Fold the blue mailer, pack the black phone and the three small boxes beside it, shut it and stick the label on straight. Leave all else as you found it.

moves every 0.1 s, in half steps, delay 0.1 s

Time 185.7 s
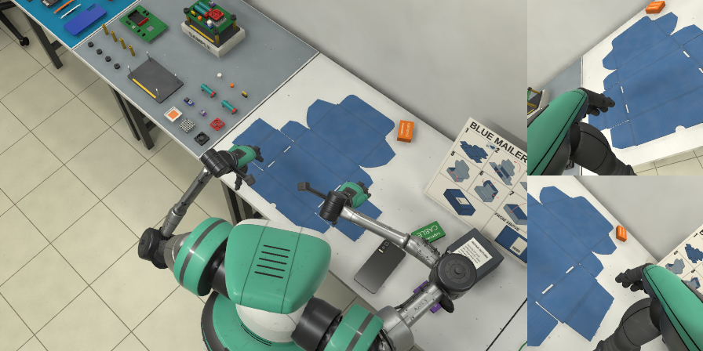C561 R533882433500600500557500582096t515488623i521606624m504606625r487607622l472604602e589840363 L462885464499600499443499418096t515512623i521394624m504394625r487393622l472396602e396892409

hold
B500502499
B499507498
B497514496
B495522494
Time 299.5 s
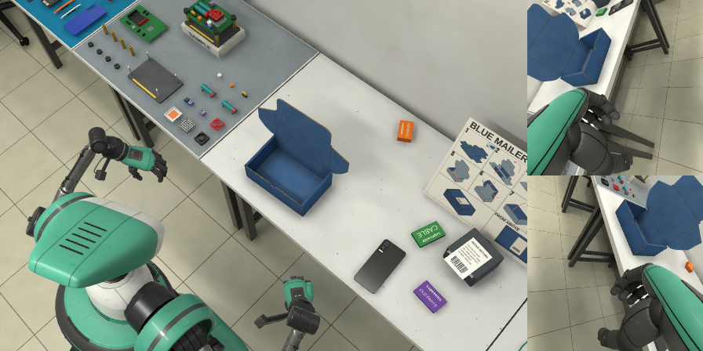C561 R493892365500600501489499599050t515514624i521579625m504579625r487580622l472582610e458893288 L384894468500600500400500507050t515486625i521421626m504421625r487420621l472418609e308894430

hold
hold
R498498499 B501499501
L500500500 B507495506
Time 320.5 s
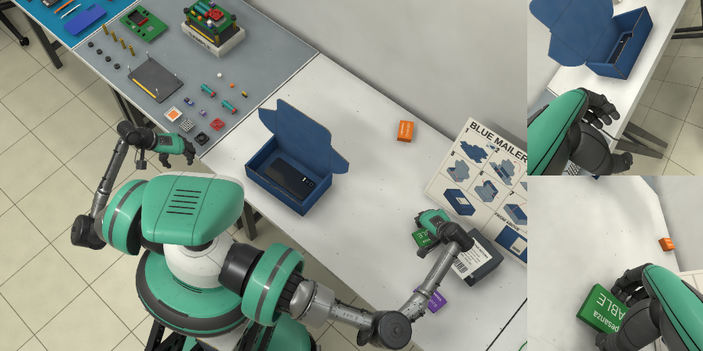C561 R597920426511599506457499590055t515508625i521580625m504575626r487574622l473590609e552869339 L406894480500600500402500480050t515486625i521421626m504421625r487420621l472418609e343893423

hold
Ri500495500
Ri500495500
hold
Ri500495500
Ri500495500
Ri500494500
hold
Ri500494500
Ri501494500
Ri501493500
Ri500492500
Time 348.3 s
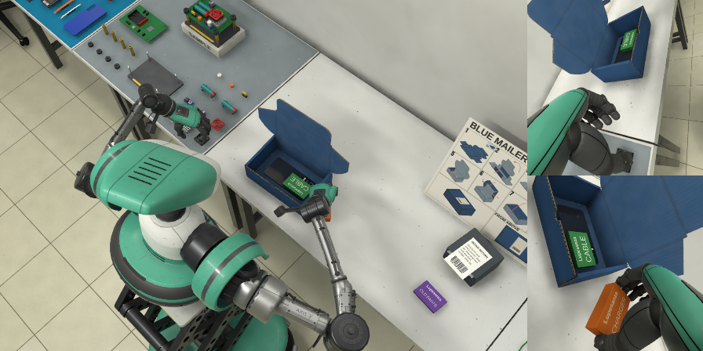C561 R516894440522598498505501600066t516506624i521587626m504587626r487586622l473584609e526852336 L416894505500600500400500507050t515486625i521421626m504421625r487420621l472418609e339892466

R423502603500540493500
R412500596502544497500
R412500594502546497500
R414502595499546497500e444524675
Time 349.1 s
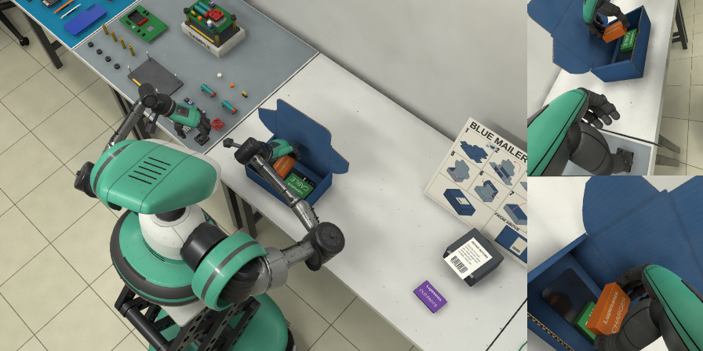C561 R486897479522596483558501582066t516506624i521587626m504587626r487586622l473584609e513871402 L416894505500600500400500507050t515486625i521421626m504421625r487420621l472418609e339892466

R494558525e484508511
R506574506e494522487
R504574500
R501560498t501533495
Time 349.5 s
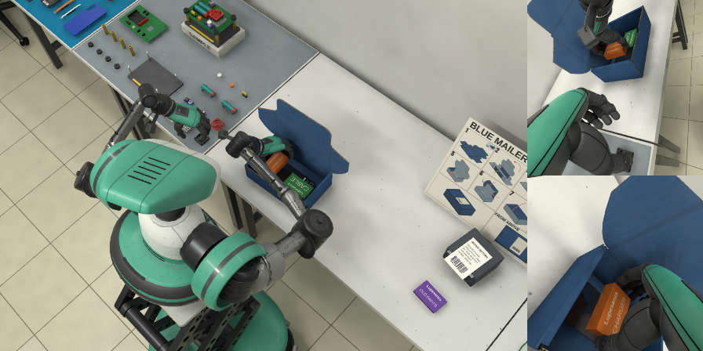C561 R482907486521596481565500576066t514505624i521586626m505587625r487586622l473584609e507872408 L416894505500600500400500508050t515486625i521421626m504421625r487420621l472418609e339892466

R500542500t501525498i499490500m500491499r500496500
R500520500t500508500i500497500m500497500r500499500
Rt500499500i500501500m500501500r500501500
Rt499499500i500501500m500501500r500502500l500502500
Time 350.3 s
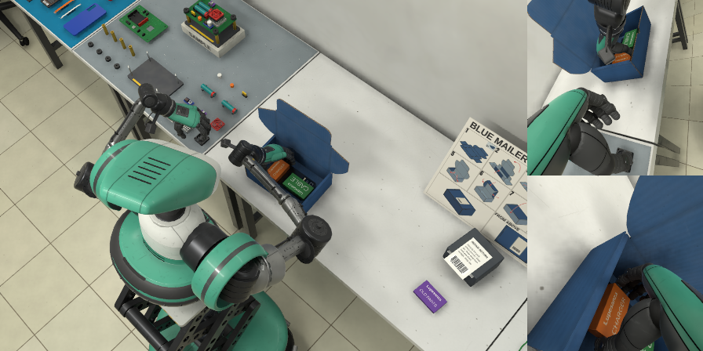C561 R483917486521596482565500576072t514502624i521589626m505589626r487589622l472587609e507875406 L416894505500600500400500507050t515486625i521421626m504421625r487420621l472418609e339892466

hold
Rt501499500l500506498
hold
hold
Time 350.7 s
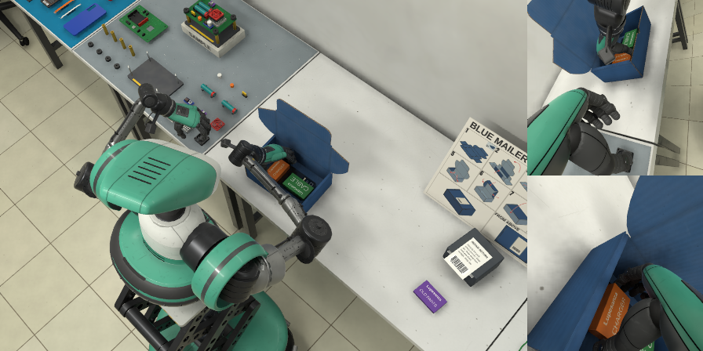C561 R483917486521596482565500576083t514498624i521595626m505596626r487596622l473594607e507875406 L416894505500600500400500507050t515486625i521421626m504421625r487420621l472418609e339892466

R500478500
R500456500
R498434499
R497424498m499500500
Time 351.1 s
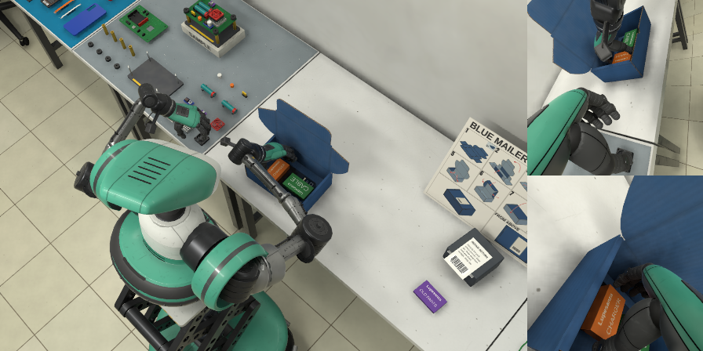C561 R483913486521596482565500576083t515498624i521595626m505596626r487596622l473597606e507874407 L416894505500600500400500507050t515486625i521421626m504421625r487420621l472418609e339892466

R491418492e513462517
R492426479502500501500t500503500i500498500m500498500r500498500e527448510
R528450447506502506500t500504501i500499500m500499500r500497500l500497501e562448461
R572478417510502513500t500513501i500495501m500497500e583472399
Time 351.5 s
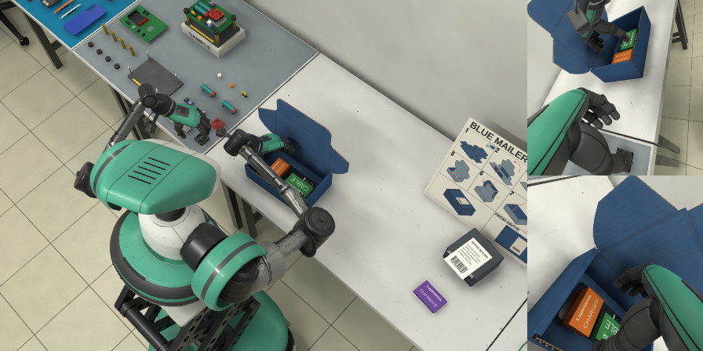C561 R481898484521596483564500576082t515498624i521595626m504596626r487596622l473597606e510867409 L416894505500600500400500507050t515486625i521421626m504421625r487420621l472418609e339892466

R601494398513502517500t500502500i500501500m500500499l500499501e582492351
R604498392515502518500t500508500i500496500m500498500e565498329
R600496395515502518500t500495499i500502499e546488319
R598496398513502517500i500500499l500499500e523484317
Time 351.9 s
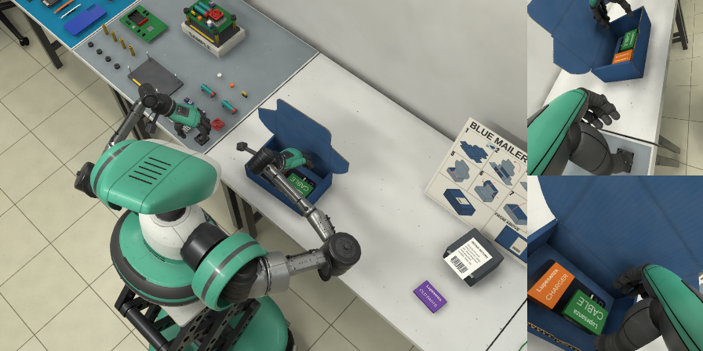C561 R498895466511599491565499576073t515505625i521592626m504594625r487593622l473595607e526864384 L416894505500600500400500507050t515486625i521421626m504421625r487420621l472418609e339892466

R598496398510504513500
R600498399508506510500
R600500399504506505500
R597502400501508503500
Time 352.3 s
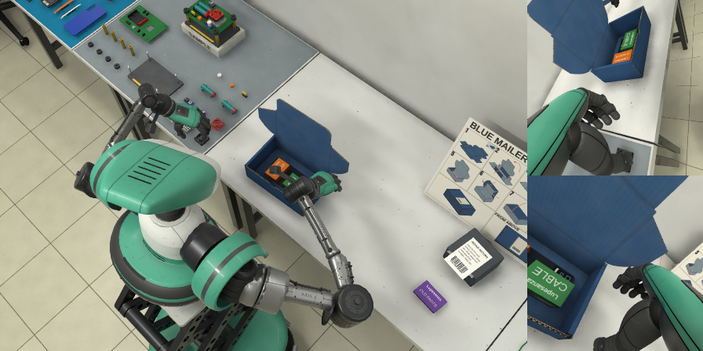C561 R517894447501600499567500574076t515502624i521592625m504593626r487593622l473594607e528858348 L416894505500600500400500507050t515486625i521421626m504421625r487420621l472418609e339892466

R597502400500508500500
R597502400500508500500
R597500400500508500500
R597500400500508500500
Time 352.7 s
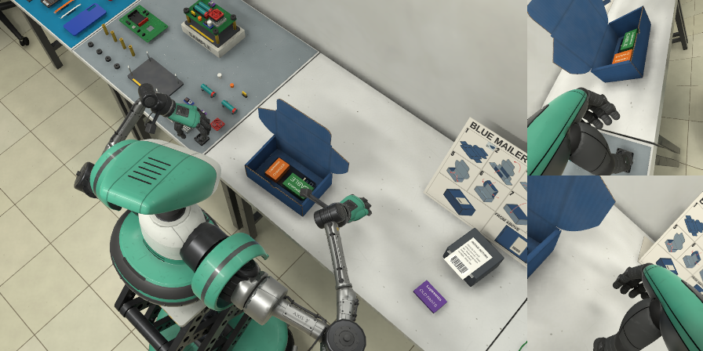C561 R537895427500600500570500571076t515502624i521592625m504593626r487593622l473594607e521842324 L416894505500600500400500507050t515486625i521421626m504421625r487420621l472418609e339892466

R597500400500508500500
R597502400500508500500e456452461
R597502400500508500500
R597502400500508500500
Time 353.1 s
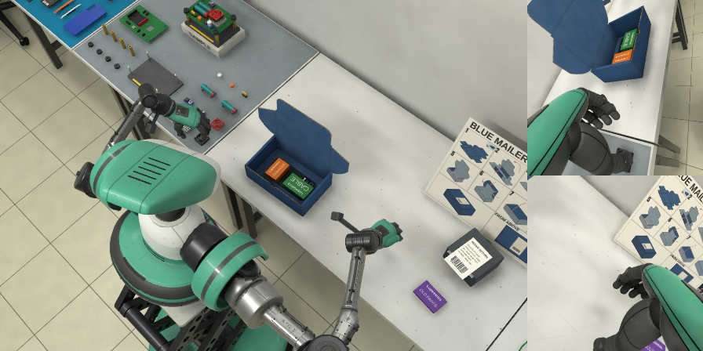C561 R557895407500600500574500567076t515502624i521592625m504593626r487593622l473594607e511829312 L416894505500600500400500507050t515486625i521421626m504421625r487420621l472418609e339892466

R595504399500508500500
R597502400500508500500
R596500402498508499500
R592508408498508499500
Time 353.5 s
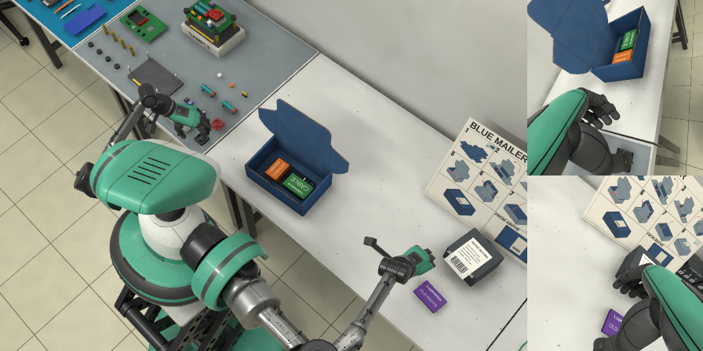C561 R577896388500600500577500563076t515502624i521592625m504593626r487593622l473594607e506825309 L416894505500600500400500507050t515486625i521421626m504421625r487420621l472418609e339892466

R569550449
R544588490
R519576512
hold
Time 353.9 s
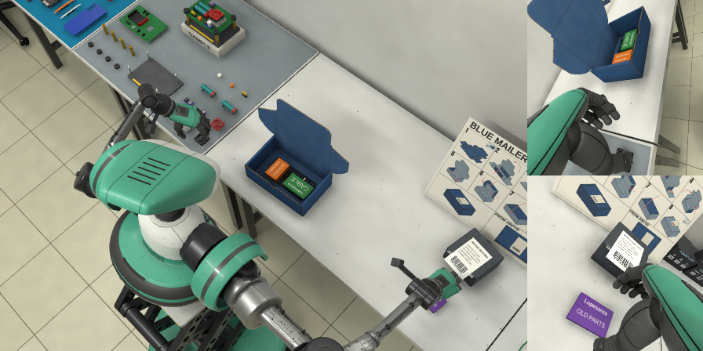C561 R592904376499600500579500561076t515502624i521592625m504593626r487593622l473594607e510829312 L416894505500600500400500507050t515486625i521421626m504421625r487420621l472418609e339892466

hold
hold
hold
hold
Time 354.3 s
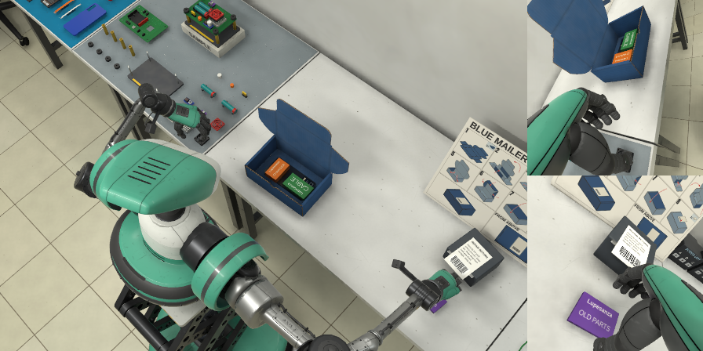C561 R592908377500600500580500561076t515502624i521592625m504593626r487593622l473594607e512831313 L416894505500600500400500507050t515486625i521421626m504421625r487420621l472418609e339892466

R502522501
R499542502
R497550501
R500544500
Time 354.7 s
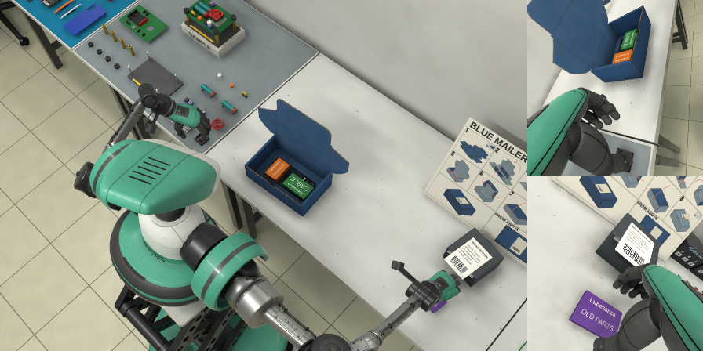C561 R592912377500600500579500561076t515502624i521592625m504593626r487593622l473594607e513832314 L416894505500600500400500507050t515486625i521421626m504421625r487420621l472418609e339892466

R500540500
R500534500
R500520500
hold
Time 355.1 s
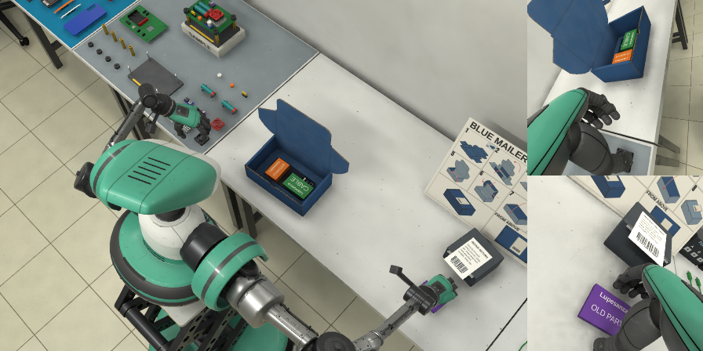C561 R592920378500600500580500561076t515502624i521592625m504592625r487593622l473594607e514835315 L416894505500600500400500507050t515486625i521421626m504421625r487420621l472418609e339892466

hold
Rt500504500i500495500m500497500r500498500l500491502
Rt500506500i500493500m500495500r500496500l500488502
Rr500496500
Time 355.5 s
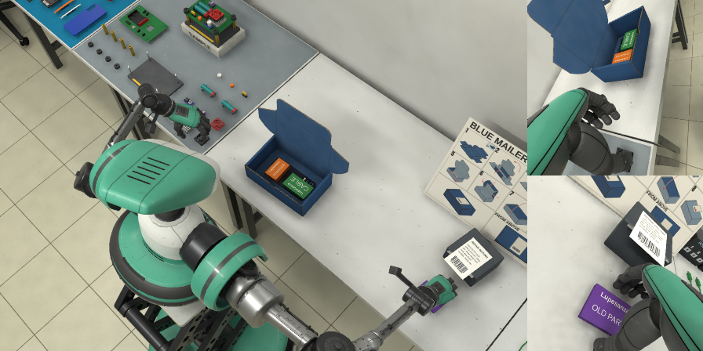C561 R593921378501600500579499561075t515502624i521592625m504592625r487593622l473592607e514835315 L416894505500600500400500507050t515486625i521421626m504421625r487420621l472418609e339892466

Rt500505500i500494500m500495500r500496500l500493501
Rt500505500i500494500m500495500r500496500l500494500
Rt500505500i500494500m500495500r500496500l500495500
Rt500505500i500494500m500495500r500495500l500496500
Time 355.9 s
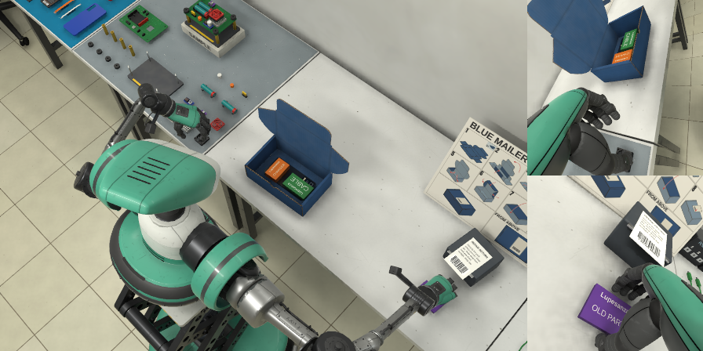C561 R593921378501600500580499561064t515507624i521585625m504587625r487588622l472580609e514835315 L416894505500600500400500507050t515486625i521421626m504421625r487420621l472418609e339892466

Rt500505500i500494500m500495500r500495500l500495500
Rt500505500m500495500r500495500l500495500
Rt500505500i500495500m500496500r500495500l500495500
Rt500505500i500495500m500496500r500495500l500495500
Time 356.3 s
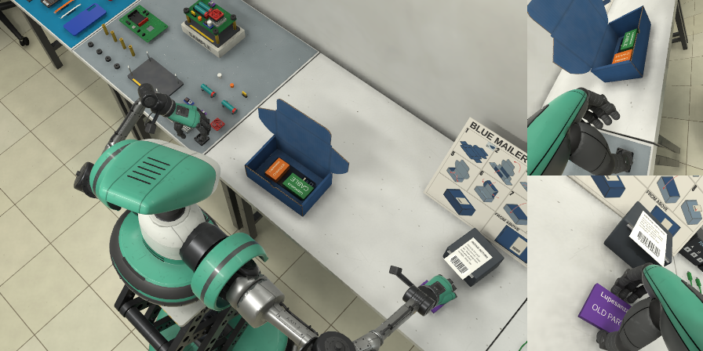C561 R593921378501600500580499561055t515512624i521581625m504581625r487582622l472573609e514835315 L416894505500600500400500507050t515486625i521421626m504421625r487420621l472418609e339892466

Rt500500501m500496500r500495500l500495500
Ri500495500m500501500r500499500l500495500
Rt500501500i500500501m500501500l500498500
Rt500514498i500496500m500498500r500498499l500509500
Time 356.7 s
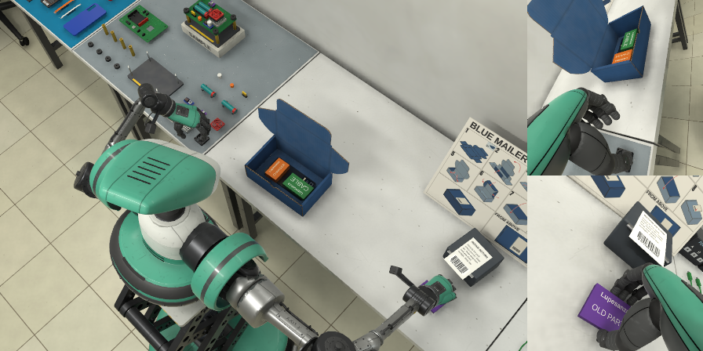C561 R593920378501600500580499561051t515512625i521578625m504579625r487578622l472568609e515835316 L416894505500600500400500507050t515486625i521421626m504421625r487420621l472418609e339892466

Rt501526495i500490499m500494499r500496499
Rt502534492i500484497m500491499r500495499
Rt502531492
Rt502532492i499481497m500489498r501495499l500498500
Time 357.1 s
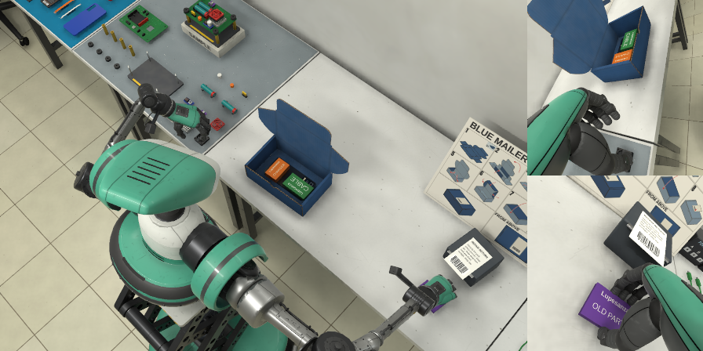C561 R593920378501600500580499561048t516516624i521579625m504579625r487578622l472576609e514835315 L416894505500600500400500507050t515486625i521421626m504421625r487420621l472418609e339892466

hold
hold
hold
R499488497
R499466497
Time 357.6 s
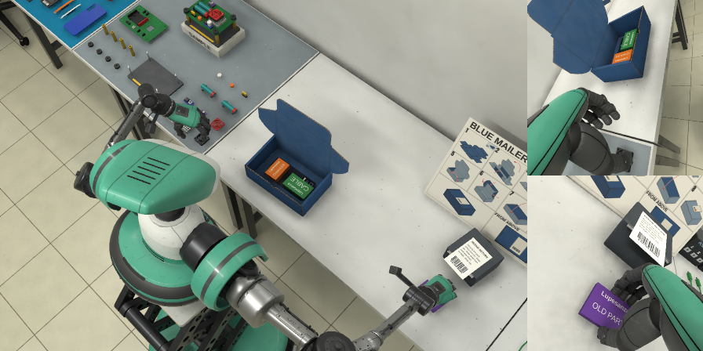C561 R593920378501600500580499561047t516516624i520578625m504578625r488577621l472574609e514835315 L416894505500600500400500507050t515486625i521421626m504421625r487420621l472418609e339892466

R500434500
R499414502
R499400502
R500402500t500532491i500481496
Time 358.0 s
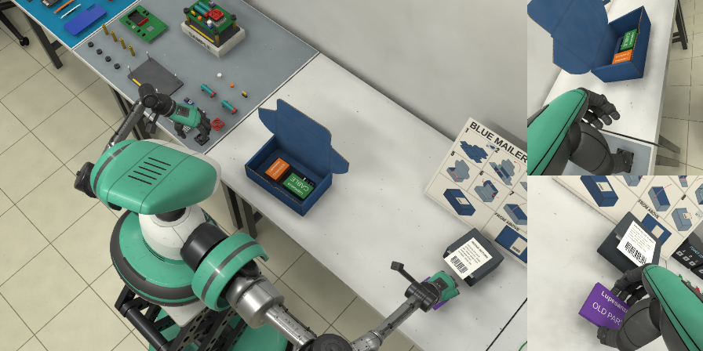C561 R593910377500600500580500561047t516516624i520578626m504578625r488577621l472574609e512831313 L416894505500600500400500507050t515486625i521421626m504421625r487420621l472418609e339892466

R500436500
R500474500
hold
hold
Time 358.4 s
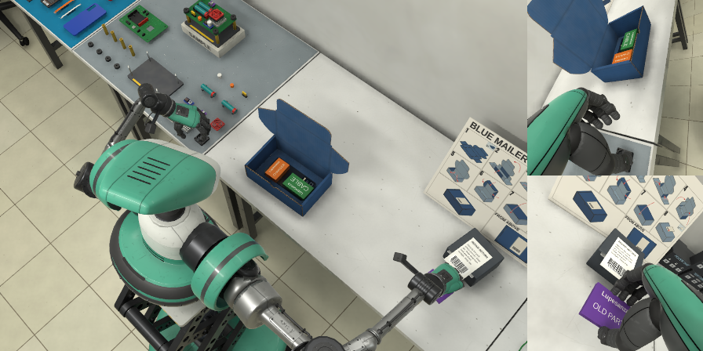C561 R592896378500600499579500561047t515516624i521578625m504578625r488577621l472574609e510828311 L416894505500600500400500507050t515486625i521421626m504421625r487420621l472418609e339892466

hold
hold
Re498510496
hold
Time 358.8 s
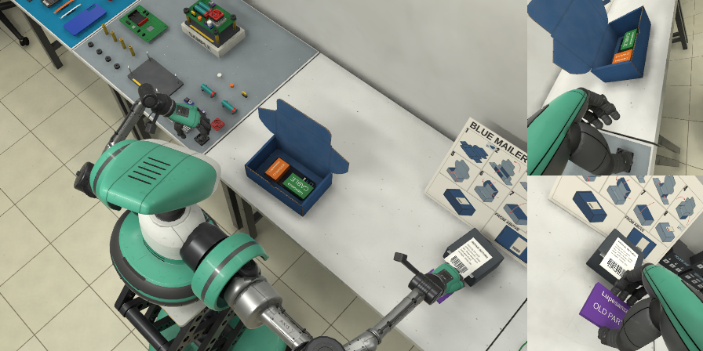C561 R592896377500600500580500561047t515516624i521578625m504578625r488576621l472574609e510828311 L416894505500600500400500507050t515486625i521421626m504421625r487420621l472418609e339892466

R500500500
hold
hold
hold
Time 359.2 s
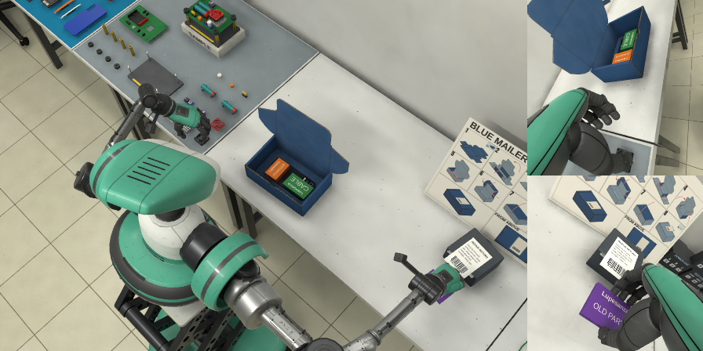C561 R592897377500600500580500561047t515516624i521578625m504578625r488576621l472574609e510829311 L416894505500600500400500507050t515486625i521421626m504421625r487420621l472418609e339891466

R463498534500498500500
R428496568500494500500
R405496589500492500500t502532492m501489497r499497500
R405496589500492500500
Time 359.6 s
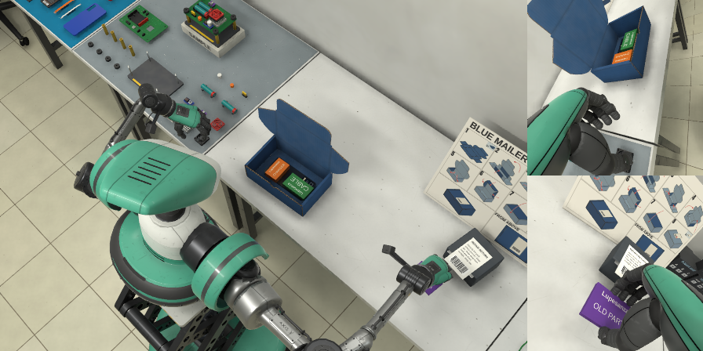C561 R583896386500600500578500563047t515516624i521578625m504578625r488576621l472574609e509828310 L416894505500600500400500507050t515486625i521421626m504421625r487420621l472418609e339891466

R407498591500492500500
R408498589502492501500
R408496589502494501500
R408496589499494502500
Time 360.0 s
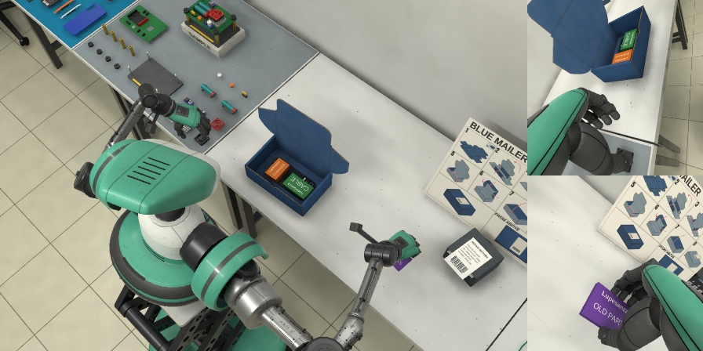C561 R564896403501600500575500567047t515516624i521578625m504578625r487575621l472574609e510828311 L416894505500600500400500507050t515486625i521421626m504421625r487420621l472418609e339891466

R407496591499492502500
R407498591500492500500
R408498589500492500500
R406496588500492500500
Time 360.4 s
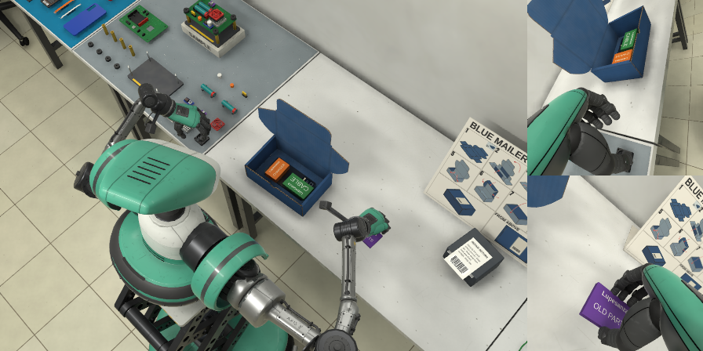C561 R545895421501600500571500570047t515516624i521578625m504578625r487575621l472574609e517836318 L416894505500600500400500507050t515486625i521421626m504421625r487420621l472418609e339891466

R408496589502492501500
R408496589502492501500
R408498589500492500500
R407498591500492500500e530566619
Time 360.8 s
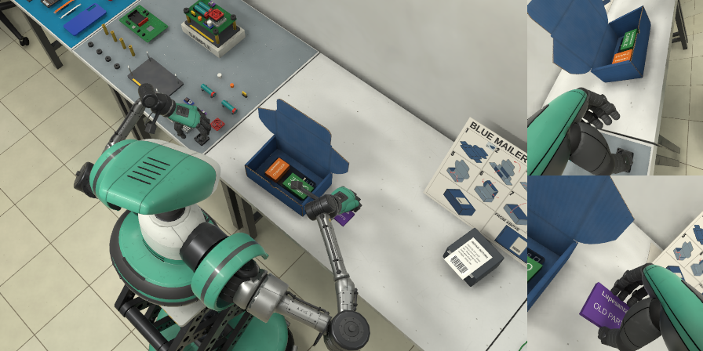C561 R526895438500600500568500574047t515516624i521578625m504578625r487575621l472574609e525850333 L416894505500600500400500507050t515486625i521421626m504421625r487420621l472418609e339891466

R410500593500494500500e521558630
R415504596e509552635
R418504600500498500500e494544640
R422510596500498500500e485534632
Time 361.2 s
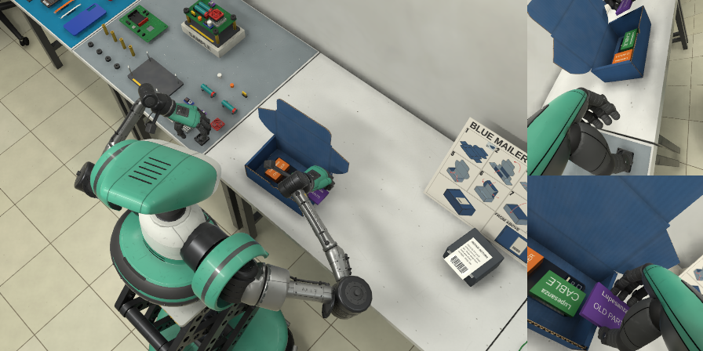C561 R508895457500600500565500576047t515516624i521578625m504578625r487575621l472574609e529862358 L416894505500600500400500507050t515486625i521421626m504421625r487420621l472418609e339892466

R449528575
R480548548
R498564522
R501572506
